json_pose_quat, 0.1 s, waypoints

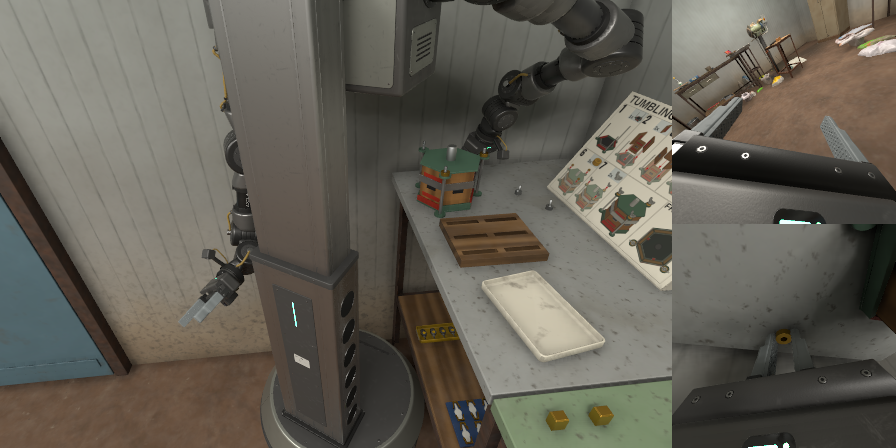R 500 -200 865, 16 30 -94, -89 46 0, 20. L -285 220 747, -99 -1 -14, 8 77 -63, 110. Base. Camera -625 -403 1422, 70 43 -57, 50 -86 -5
{"right": {"position": [0.500, -0.200, 0.865], "rotation": [0.148, -0.512, 0.841, 0.090], "gripper": 0.020}, "left": {"position": [-0.285, 0.220, 0.747], "rotation": [0.615, -0.254, -0.711, 0.226], "gripper": 0.110}, "base": [0.000, 0.000, 0.000]}

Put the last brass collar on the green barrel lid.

{"right": {"position": [0.499, -0.199, 0.869], "rotation": [0.148, -0.516, 0.839, 0.090], "gripper": 0.000}, "left": {"position": [-0.286, 0.219, 0.747], "rotation": [0.617, -0.250, -0.713, 0.220]}, "base": [0.000, 0.000, 0.001]}
